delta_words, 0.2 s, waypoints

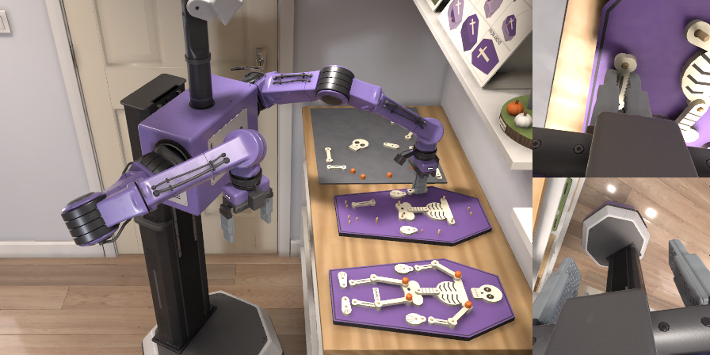R -51 860 997, 0 100 0, -78 0 -63, 94. L 466 1109 1460, 0 100 0, 20 0 -98, 11. Base. Camera 1146, -1 59 81, 100 1 0

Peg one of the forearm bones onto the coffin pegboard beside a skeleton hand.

R right 0 L down 9 close 11 B500500500
